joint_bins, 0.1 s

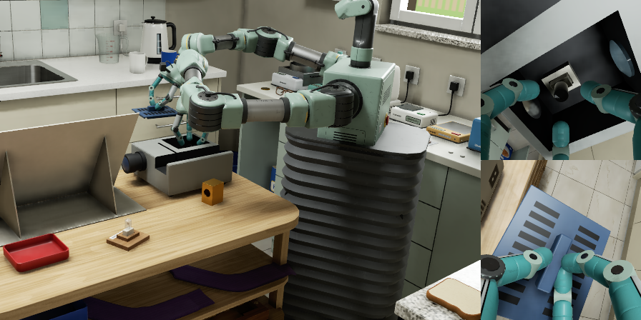R joints 105 2 -102 61 121 -61 113, 660 124 171, 35 45 -82, 79 -62 0, 7, tips 0 -18 145, 6 5 144, -6 6 143. L joints 87 42 -75 105 -136 131 74, 487 218 108, 0 0 -100, 51 86 0, 46, tips 0 30 147, 27 -16 146, -27 -16 146. Torso joints 320. Base. Camera -274 1824 703, 32 -88 -35, -93 -36 6

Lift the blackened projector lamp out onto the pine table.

128 128 128 128 128 128 128 38 128 128 128 128 128 128 128 128 128 126 128 128 128 127 126 129 67 128 127 128 127 129 128 129 128 128 128 128 128 128
